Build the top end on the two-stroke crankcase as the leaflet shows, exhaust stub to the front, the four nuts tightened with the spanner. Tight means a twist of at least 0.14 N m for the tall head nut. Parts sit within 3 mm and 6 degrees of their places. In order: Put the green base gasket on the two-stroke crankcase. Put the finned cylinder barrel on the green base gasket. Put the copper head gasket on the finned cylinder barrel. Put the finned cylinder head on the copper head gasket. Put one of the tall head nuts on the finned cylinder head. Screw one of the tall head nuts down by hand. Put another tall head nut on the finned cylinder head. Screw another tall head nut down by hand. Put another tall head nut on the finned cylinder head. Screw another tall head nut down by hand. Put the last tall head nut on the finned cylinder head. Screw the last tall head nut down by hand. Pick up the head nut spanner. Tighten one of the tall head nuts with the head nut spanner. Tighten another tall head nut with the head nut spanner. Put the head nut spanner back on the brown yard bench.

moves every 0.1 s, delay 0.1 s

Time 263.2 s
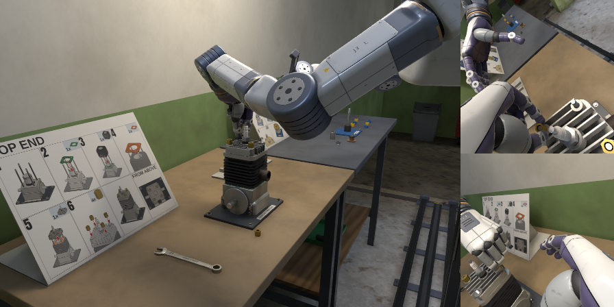C517 R528554538484557419402500519096t515480619i521614620m504615621r487615617l472612597e640531590 L510564506500600501441500419000t513464624i519442626m506455569r490459562l478459557e533530420

Lt500485497i502513496
hold
Lt497496500i503502500
Lt496499499i503499499
Lt496501499i504497499
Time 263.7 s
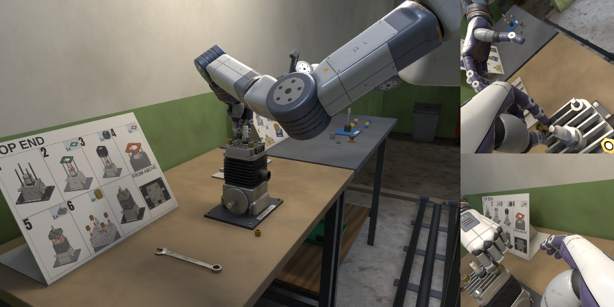C517 R528554538484557419402500519096t515480619i521614620m504615621r487615617l472612597e640531590 L510564506500600501441500419000t507462625i525444626m506455569r490459562l478459557e533530420

Lt499502499i502496499
Lt504505500i497494501
Lt509506500i491494500
Lt512505500i489496500
Lt509500500i492500500
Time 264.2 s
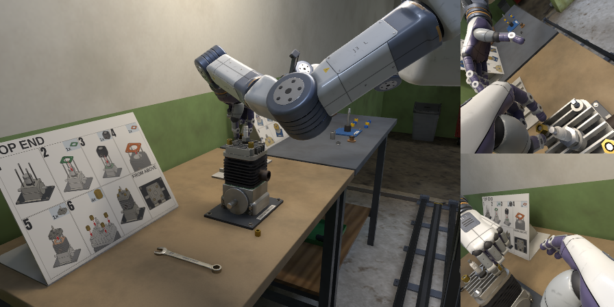C517 R528554538484557419402500519096t515480619i521614620m504615621r487615618l472612597e640531590 L510564506500600501441500419006t513468624i519436625m506455569r490459562l478459557e533530420

Lt505494499i497506499
Lt502488498i501512498
Lt500486497i502514497
Lt497488497
Li502512496
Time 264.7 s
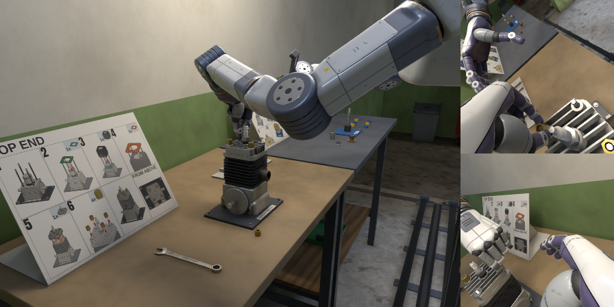C517 R528554538484557419402500519096t515480619i521614620m504615621r487615617l472612597e640531590 L510564506500600501441500419001t518464624i516440626m506455569r490459562l478459557e533530420

Lt497488496i503513496
Lt498487496
Li503513496
Lt499486496i503513495
Lt500485497i503513496
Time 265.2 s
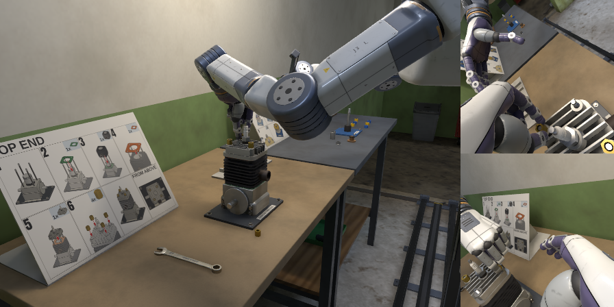C517 R528554538484557419402500519096t515480619i521614620m504615621r487615618l472612597e640531590 L510564506500600501441500419000t512464624i520442626m506455569r490459562l478459557e533530420

hold
Li499512496
Lt497498499i502500500
Lt495501499i504497500
hold
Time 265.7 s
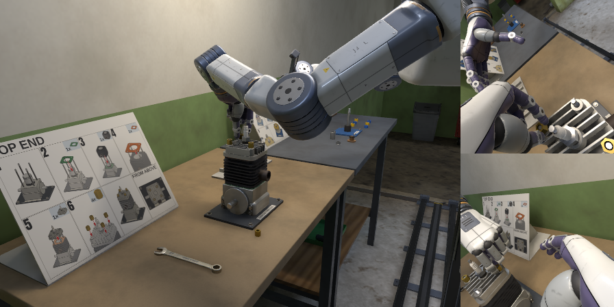C517 R528554538484557419402500519096t515480619i521614620m504615621r487615618l472612597e640531590 L510564506500600501441500419000t506462624i526444625m506455569r490459562l478459557e533530420

Lt501504500i499495500
Lt507505500i493494500
Lt512505500i489495500
Lt511502500i491498500
Lt507497499i495503499
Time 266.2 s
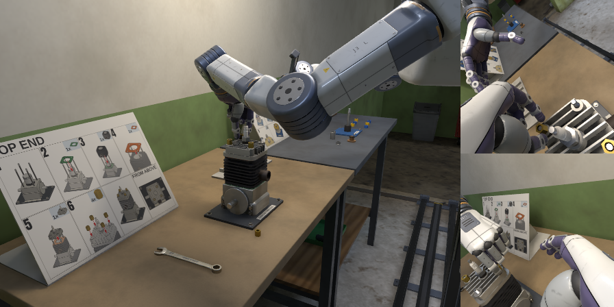C517 R528554538484557419402500519096t515480619i521614620m504615621r487615618l472612597e640531590 L510564506500600501441500419006t515467624i517436625m506455569r490459562l478459557e533530420

Lt503491498i500510498
Lt501486497i502514497
Lt498488497i502513497
Lt497488497
Li502512496
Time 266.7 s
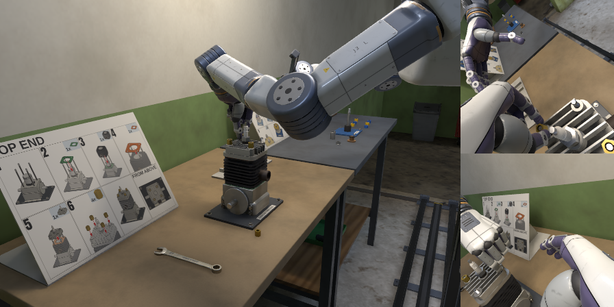C517 R528554538484557419402500519096t515480619i521614620m504615621r487615617l472612597e640531590 L510564506500600501441500419001t517464624i516440626m506455569r490459562l478459557e533530420

Lt498487496
Lt498487496i503513495
Lt498486496i503513495
Li503513496
Lt500485496
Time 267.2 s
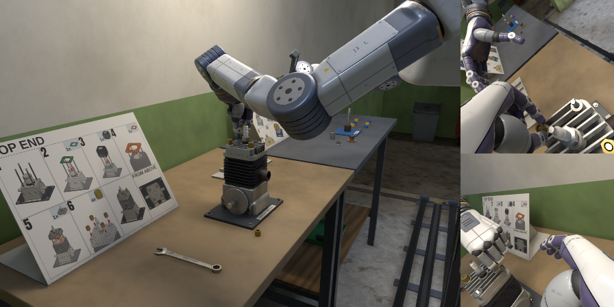C517 R528554538484557419402500519096t515480619i521614620m504615621r487615617l472612597e640531590 L510564506500600500441500419000t511463624i521442625m506455569r490459562l478459557e533530420

Lt502485497i501512496
L500501501t497497500i503501500
Lt496500500i505499500
Lt496501500i504497500
Lt499503500i501496500
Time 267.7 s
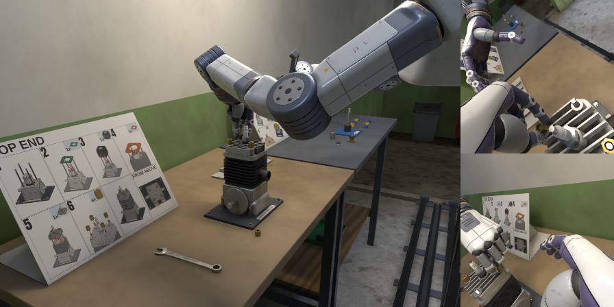C517 R528554538484557419402500519096t515480619i521614620m504615621r487615618l472612597e640531590 L510564506500600501441500419000t505462625i527443625m506455569r490459562l478459557e533530420

Lt505505500i496494500
Lt510506500i490495500
Lt512504500i489496500
Lt508499499i492501500
Lt504493498i498507499
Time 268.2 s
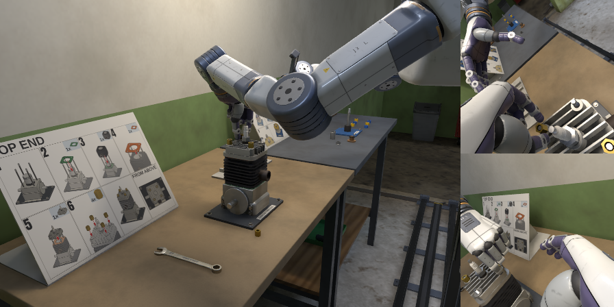C517 R528554538484557419402500519096t515480619i521614620m504615621r487615618l472612597e640531590 L510564506500600501441500419006t517467625i516436625m506455569r490459562l478459557e533530420

Lt501487497i501513497
Lt500486497i502514497
Lt497488497i502513496
hold
Lt497488496i503513495
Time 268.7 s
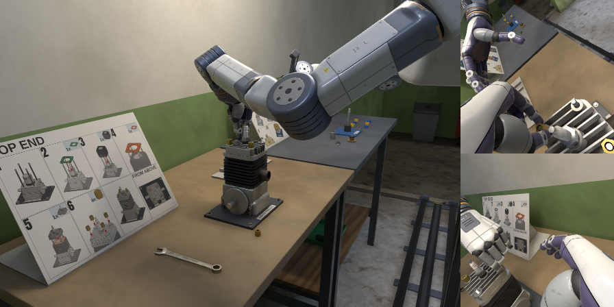C517 R528554538484557419402500519096t515480619i521614620m504615621r487615618l472612597e640531590 L510564506500600501441500419001t516464625i516441625m506455569r490459562l478459557e533530420

Lt498487496i504513496
hold
Lt499486496i503513496
Lt500485497i502513496
hold
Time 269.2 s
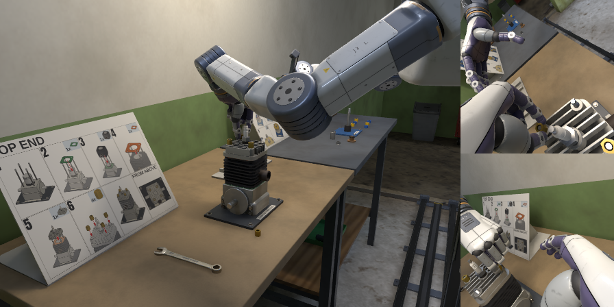C517 R528554538484557419402500519096t515480619i521614620m504615621r487615617l472612597e640531590 L510564506500600501441500419000t511463625i522443626m506455569r490459562l478459557e533530420

Li500512496
Lt497499499i503499499
Lt495501499i504497499
Lt497502500i503496500
Lt502504500i498495501
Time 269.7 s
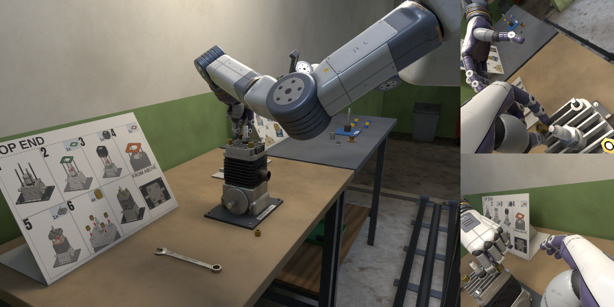C517 R528554538484557419402500519096t515480619i521614620m504615621r487615618l472612597e640531590 L510564506500600501441500419000t505462624i527442625m506455569r490459562l478459557e533530420

Lt509506500i493494500
Lt512505500i489495500
Lt510502500i491499500
Lt505496499i495505499
Lt502489498i500512498
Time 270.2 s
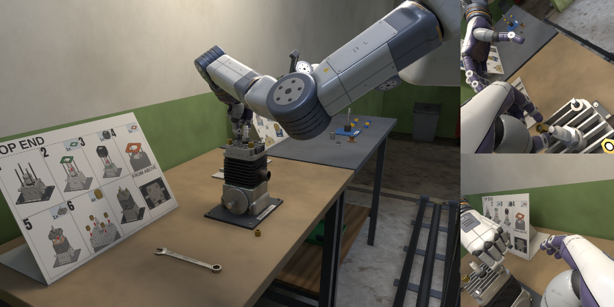C517 R528554538484557419402500519096t515480619i521614620m504615621r487615618l472612597e640531590 L510564506500600501441500419005t517467624i516437625m506455569r490459562l478459557e533530420

Lt501486497i502514497
Lt498488497i502513497
hold
Li502512496
Lt498488496i503512496
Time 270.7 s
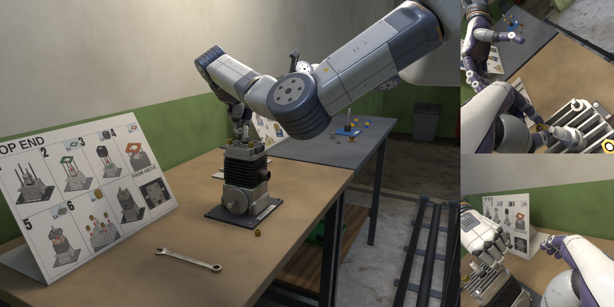C517 R528554538484557419402500519096t515480619i521614620m504615621r487615618l472612597e640531590 L510564506500600501441500419001t516464625i516441626m507455569r490459562l478459557e533530420

hold
Lt498487496
Li502512495
Li502513495
Lt499487496
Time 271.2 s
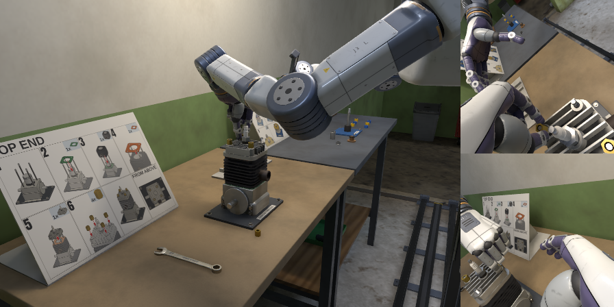C517 R528554538484557419402500519096t515480619i521614620m504615621r487615618l472612597e640531590 L510564506500600501441500419001t515464625i519441625m506455569r490459562l478459557e533530420

Lt501489497i501509497
Lt499496499i502503499
Lt496502500i503497500
Lt496503500i502496500
Lt498503500i499496500
Lt503503500i497497500
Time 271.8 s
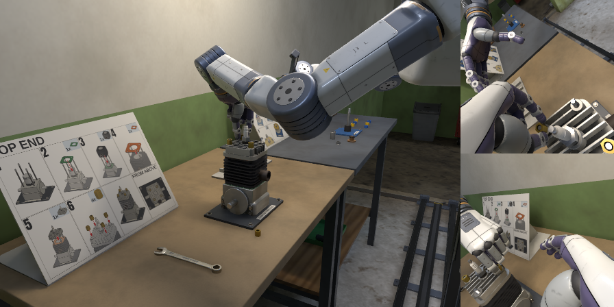C517 R528554538484557419402500519096t515480619i521614620m504615621r487615618l472612597e640531590 L510564506500600501441500419004t511466625i522438625m506455569r490459562l478459557e533530420

Lt505502500i495499500
Lt501500500i499500500
Lt499500500i499501500m500500502
Lt500501500i497501500m500501505r500500502l500500501
Li497501500l500500502
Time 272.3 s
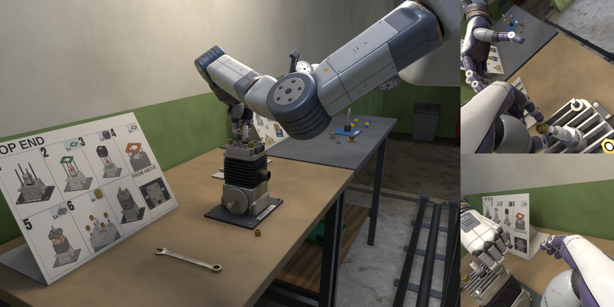C517 R528554538484557419402500519096t515480619i521614620m504615621r487615618l472612597e640531590 L510564506500600501441500419007t514468625i518436625m506455570r490459563l478459557e533530420

Lt501505500i497497500m500501504r500500502
Li499497500l500501501
Lr500501501
hold
Lr500501501l501501501
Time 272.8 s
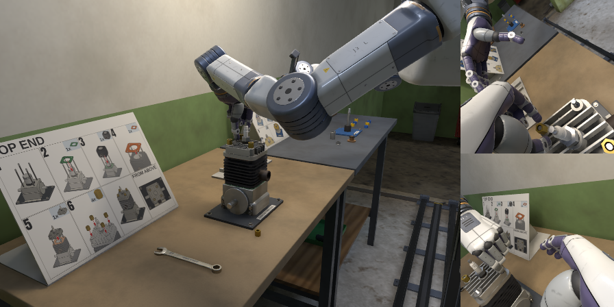C517 R528554538484557419402500519096t515480619i521614620m504615621r487615618l472612597e640531590 L510564506500600501441500419012t515473625i515434626m507457575r490460565l478461559e533530420

hold
L500497500
L500486500
L500473500500499500500
L500459499500498500500
L501453494500497500500
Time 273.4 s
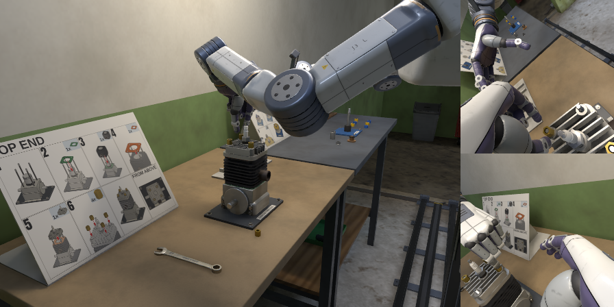C517 R528554538484557419402500519096t515480619i521614620m504615621r487615618l472612597e640531590 L510554506500600501442500418012t515473625i515434626m507457575r490460566l479461560e531527420

L504459479500496499500
L508472462500495499500
L510486449499495499500
L511494443500496500500
L511500443500496500500
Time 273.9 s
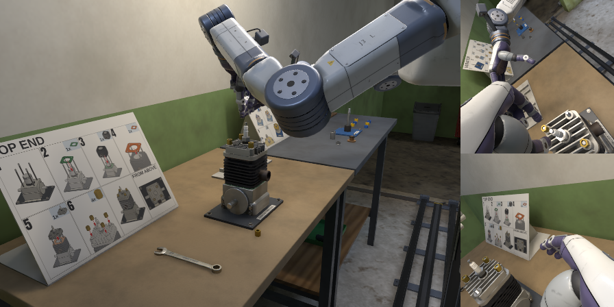C517 R528554538484557419402500519096t515480619i521614620m504615621r487615618l472612597e640531590 L513541487500600501449500414012t515473625i515434626m507457575r490460566l479461560e532526403

L511502444500496499500
L511505446499496499500
L510512449499495499500
L508528460499494499500
L505543472500494499500
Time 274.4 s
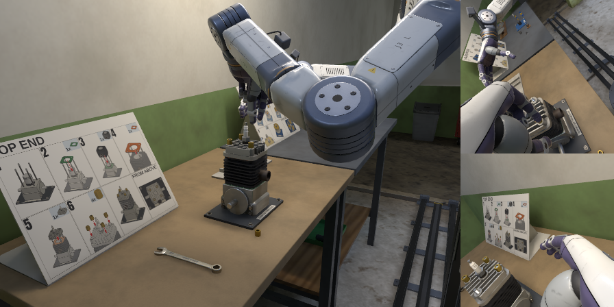C517 R528554538484557419402500519096t515480619i521614620m504615621r487615618l472612597e640531590 L518546461500600500456500410012t515473625i515434626m507457575r490460566l479461560e543528377

L503553487500494500500
L501556496500495500500
L500557501499495500500
L499558501499494500500
L500558500500494500500
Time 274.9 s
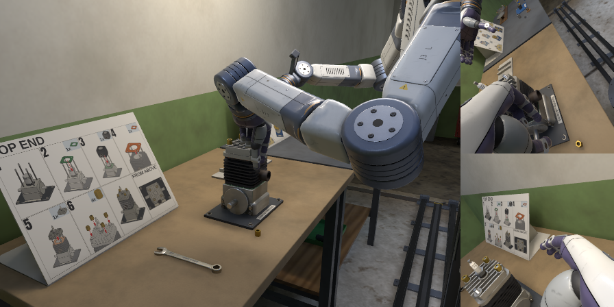C517 R528554538484557419402500519096t515480619i521614620m504615621r487615617l472612597e640531590 L519574458501600500465500406012t515473625i515434626m507457575r490460566l479461560e555536373

L500556500500495500500
L500553500500495501500
L500549500500495501500
L501541500500496501500
L500531500500497500500
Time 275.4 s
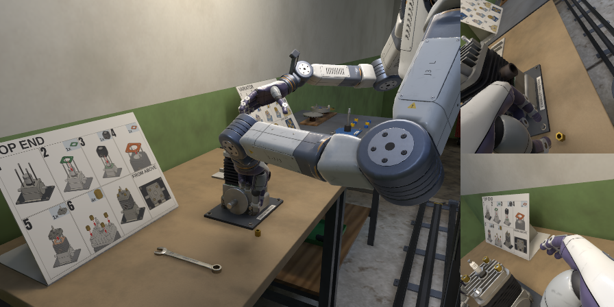C517 R528554538484557419402500519096t515480619i521614620m504615621r487615617l472612597e640531590 L519600458501600500473500404012t515473625i515434626m507457575r490460566l479461560e562543376

L500517500
hold
hold
L500501500
L500510500500499501500
L500519500
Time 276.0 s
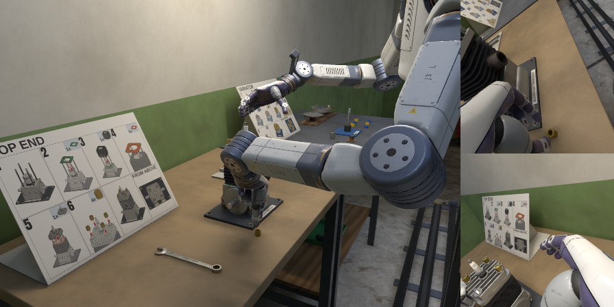C517 R528554538484557419402500519096t515480619i521614620m504615621r487615618l472612597e640531590 L519605458501600500475500403012t515473625i515434626m507457575r490460566l479461560e563544377

L501522500
L500517501500500501500
L500510501
hold
L500500500
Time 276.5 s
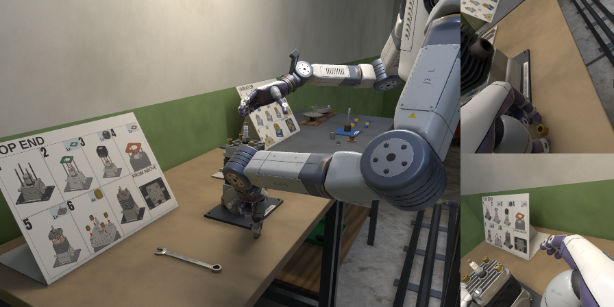C517 R528554538484557419402500519096t515480619i521614620m504615621r487615618l472612597e640531590 L519613458499600500475500403012t515473625i515434626m507457575r490460566l479461560e564546379

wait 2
L500500500t501494500i501506500
hold
Lt500494500i500506500
Lt500494500i501506500
Lt500495500i501506500
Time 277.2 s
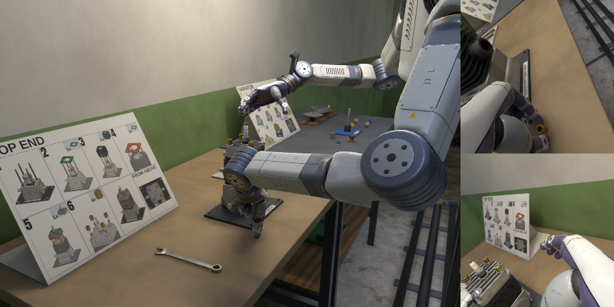C517 R528554538484557419402500519096t515480619i521614620m504615621r487615617l472612597e640531590 L519613458499600500475500403003t515467625i516440626m507457575r490460566l479461560e564546379

Lt500498499i500502499
Lt501493497i501507497m500500499r500500499l500500499
Lt501488496i502511496m500500497r500500497l501500497
Lt501486495i502513495
Lm500500497r500500497l501499497
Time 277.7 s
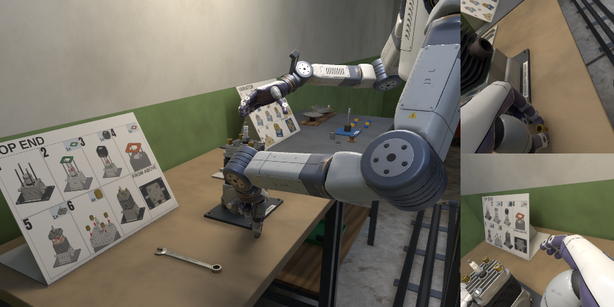C517 R528554538484557419402500519096t515480619i521614620m504615621r487615618l472612597e640531590 L519613458499600500475500403001t515465624i516442626m507457573r490460564l479461558e564546379

Lm500500497r500500497l501500497
Lm500500497
Lm500500497r500500497l500500498
hold
Lt502487496m500500497r500499497l500499498
L500498500
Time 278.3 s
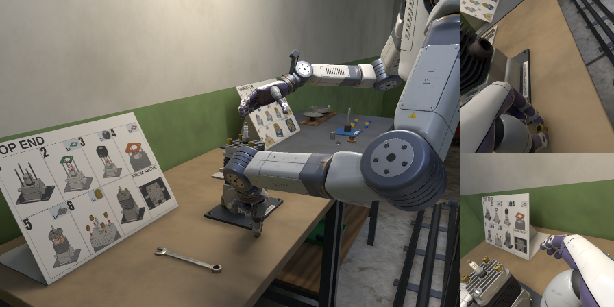C517 R528554538484557419402500519096t515480619i521614620m504615621r487615617l472612597e640531590 L519613458499600500475500403001t515465624i516442625m507456568r490460559l479461554e564546379

L501489500
L504477501m500500497r500499498l500499499
L512465503500502500500
L522458504500504500500
L530455506500505500500m500499498r499499499l500499499
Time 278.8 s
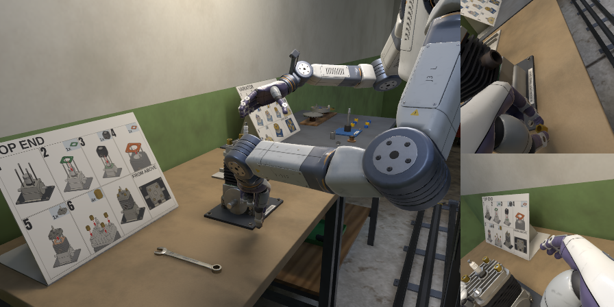C517 R528554538484557419402500519096t515480619i521614620m504615621r487615618l472612597e640531590 L522602459499600500474500403001t515465624i516442625m507456564r490459557l479459552e564543374

L534454509500505500500
L532455515500506499500
L527456522500506499500
L518458532500506499500
L511460540500506499500
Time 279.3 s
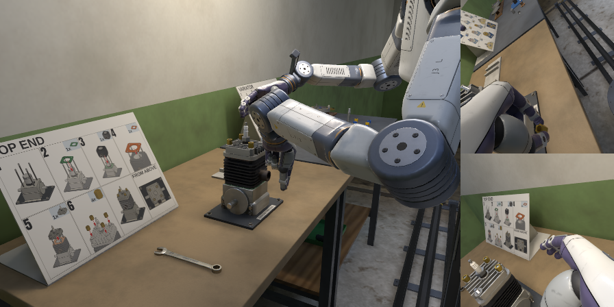C517 R528554538484557419402500519096t515480619i521614620m504615621r487615618l472612597e640531590 L537580466499600500465500406001t515465624i516442625m507455563r490458556l478458551e561541374

L506461545500506499500
L503463545500506500500
L493468544500506500500
L482474542500507500500
L471484534500506499500
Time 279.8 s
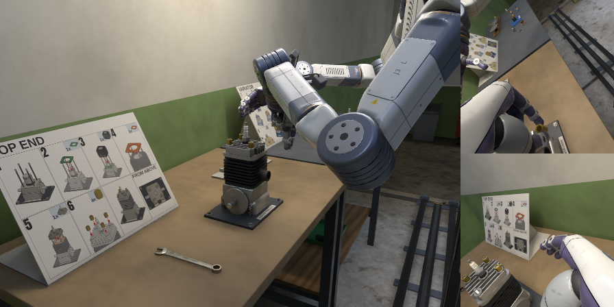C517 R528554538484557419402500519096t515480619i521614620m504615621r487615618l472612597e640531590 L538562488499600500455500411001t515465624i516442625m507455562r490458556l478458551e546541398

L467493524500505499500
L470498515501503500500
L477499510501502501500
L487500505
L496500502500501500500
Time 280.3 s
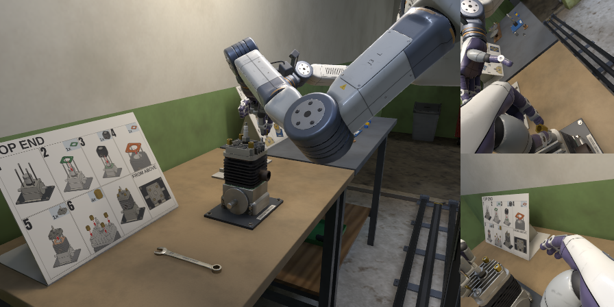C517 R528554538484557419402500519096t515480619i521614620m504615621r487615618l472612597e640531590 L524559498500600500449500414001t515465624i516442625m507455562r490458556l478458551e539536409

hold
L500500500
hold
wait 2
L500502501
L500504502
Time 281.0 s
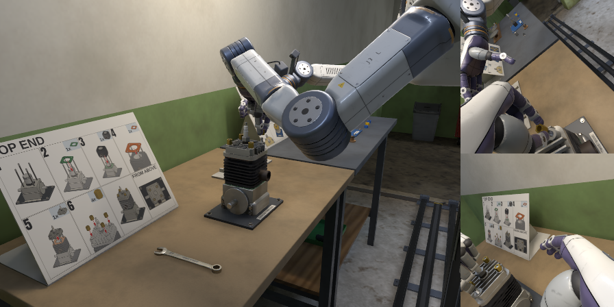C517 R528554538484557419402500519096t515480619i521614620m504615621r487615618l472612597e640531590 L524559498500600500449500414001t515465624i516442625m507455562r490458556l478458551e539536409

L500505503
L499504503
L499505502
L500505500
L500505500
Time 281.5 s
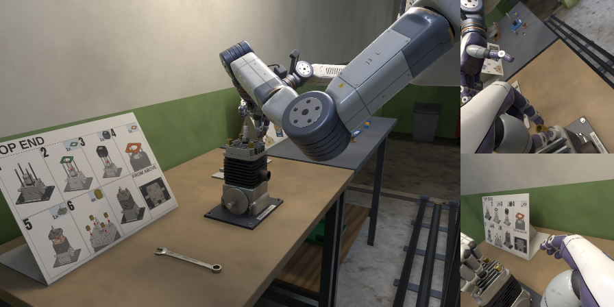C517 R528554538484557419402500519096t515480619i521614620m504615621r487615618l472612597e640531590 L523561499500600500448500414001t515465624i516442625m507455562r490458556l478458551e539537410

L500500500
hold
hold
hold
hold
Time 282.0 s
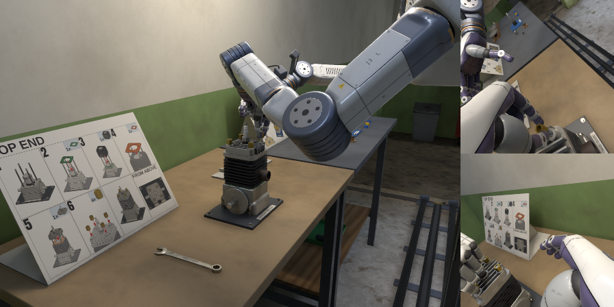C517 R528554538484557419402500519096t515480619i521614620m504615621r487615617l472612597e640531590 L523561499500600500448500414001t515465624i516442625m507455562r490458556l478458551e539537410

hold
L500497500
L500495500
L500495500
hold
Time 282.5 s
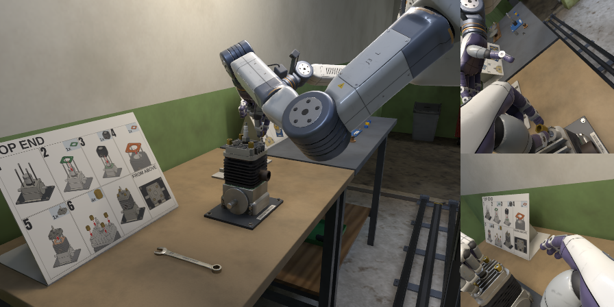C517 R528554538484557419402500519096t515480619i521614620m504615621r487615618l472612597e640531590 L523560499500600500449500414001t515465624i516442625m507455562r490458556l478458551e539536410

hold
hold
L500501499
L500502497
L501503497
L501504498
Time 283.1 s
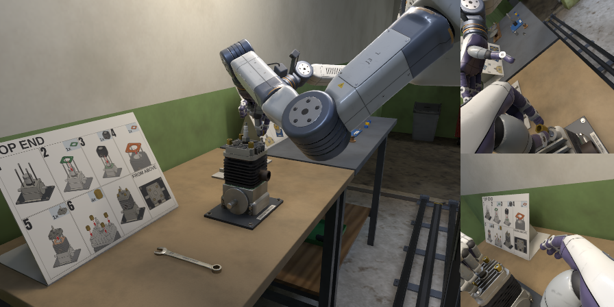C517 R528554538484557419402500519096t515480619i521614620m504615621r487615618l472612597e640531590 L524560499500600500449500414001t515465624i516442625m507455562r490458556l478458551e539537409

L500505499
L499506500
L500506500
L500506500
L500504500
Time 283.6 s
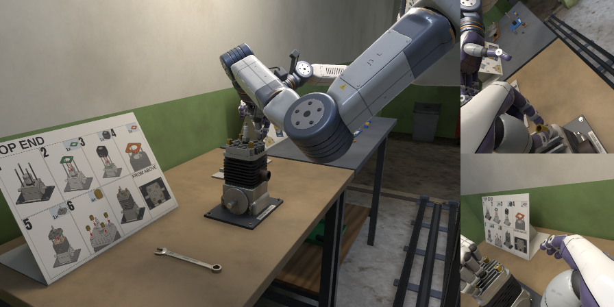C517 R528554538484557419402500519096t515480619i521614620m504615621r487615617l472612597e640531590 L524563498500600500449500414001t515465624i516442625m507455562r490458556l478458551e540537409

hold
L500500500
hold
hold
hold
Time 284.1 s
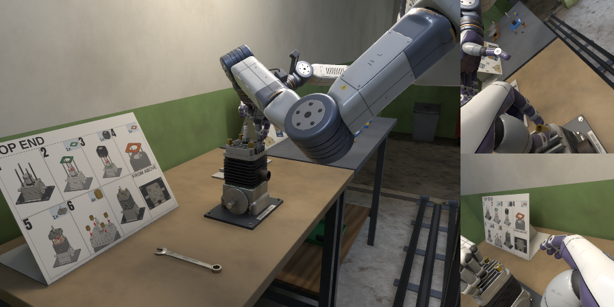C517 R528554538484557419402500519096t515480619i521614620m504615621r487615618l472612597e640531590 L524563498500600500449500414001t516465624i516443625m507455562r490458556l478458551e540537409

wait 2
Lt501493498i501507498m500500501r500500501l500500501
Lt500503500i500497500m500500502r500501502
Lt500505500i500495500m500500503l500501502
Lr500501502l501501502
Lt501502500m500500502r500500502
Li499499500m500501502r500500502l501500502
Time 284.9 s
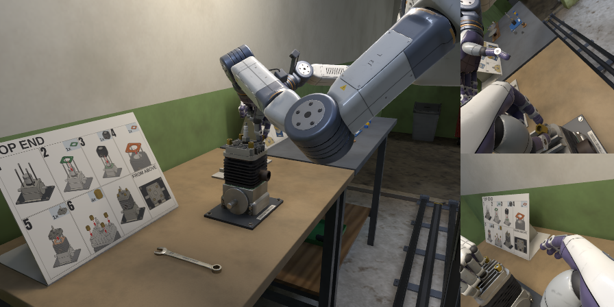C517 R528554538484557419402500519096t515480619i521614620m504615621r487615617l472612597e640531590 L524563498500600500449500414008t515470624i516438625m507455565r490459558l478459553e540537409

Lt501499500i499501500r500500502
Lt501496499i500505499m500500502
Lt501490498i502510498
Lt500486497i502514497r500500501
Lt498487498i502513497l500500501
hold
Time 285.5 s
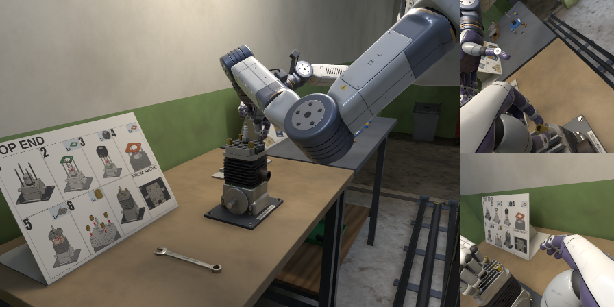C517 R528554538484557419402500519096t515480619i521614620m504615621r487615618l472612597e640531590 L524563498500600500449500414001t517466624i516442625m507455568r490459561l479459555e540537409

Lt498488497m500500501
Lt498487496i503512495
Lt498486496i504513495
hold
Lt499485497i503513496
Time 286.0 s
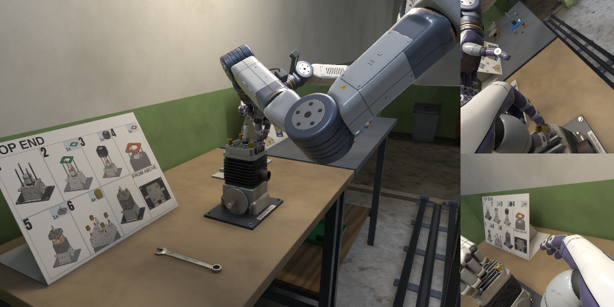C517 R528554538484557419402500519096t515480619i521614620m504615621r487615618l472612597e640531590 L524563498500600500449500414001t513465625i519443625m507455569r490459561l478459556e540537408

Lr500500501
Li500513496
Lt497497499i502501499
Lt495500499i503499499
Lt495501499i504498499
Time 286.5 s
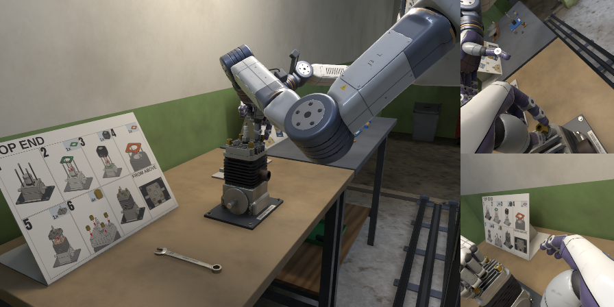C517 R528554538484557419402500519096t515480619i521614620m504615621r487615617l472612597e640531590 L524563498500600500449500414000t507463625i524446625m507455569r490459562l478459556e540537408

Lt499503500i501496500
Lt505505500i496494500
Lt510506500i491494500
Lt512505500i490496500
Lt508500499i493501500
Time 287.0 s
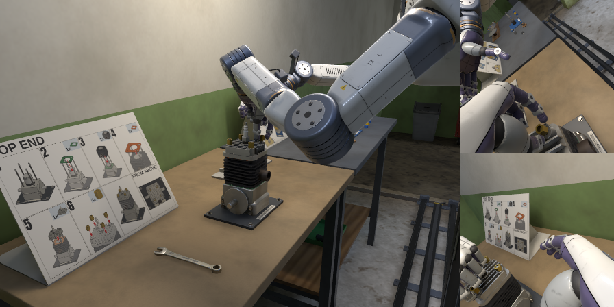C517 R528554538484557419402500519096t515480619i521614620m504615621r487615617l472612597e640531590 L524563498500600500449500414006t511468624i520439624m507455569r490459562l478459556e540537409

Lt504493499i498507499
Lt501487498i501513498
Lt501486497i502513497
Lt498488497i502513496
hold
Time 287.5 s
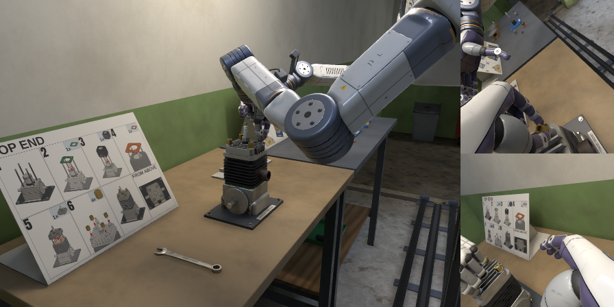C517 R528554538484557419402500519096t515480619i521614620m504615621r487615618l472612597e640531590 L524563498500600500449500414001t516466624i516442625m507455569r490459562l478459556e540537409

Lt498487496i503513495
Lt498487496
Lt499486497i504513496
Lt500485497
Li502513496
